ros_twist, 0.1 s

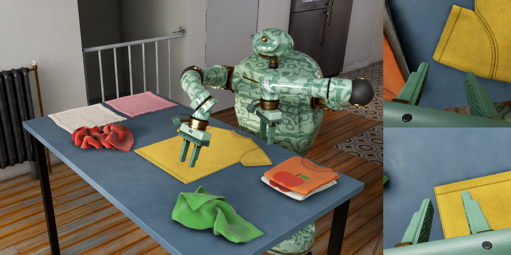R 737 -54 872, 32 -10 -94, -28 -96 1, 40. L 468 117 901, 1 0 -100, -63 -78 0, 50. Base. Camera 1796 669 1553, -76 -51 -40, -56 83 0

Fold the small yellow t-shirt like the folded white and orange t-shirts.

right_twist: {linear: {x: 0.007, y: -0.014, z: -0.075}, angular: {x: 0.00, y: 0.00, z: 0.00}}
right_gripper: {position: 0.040}
left_twist: {linear: {x: -0.013, y: -0.036, z: -0.119}, angular: {x: -0.05, y: 0.06, z: 0.12}}
left_gripper: {position: 0.050}
cmd_vel: {linear: {x: 0.000, y: 0.000}, angular: {z: 0.00}}
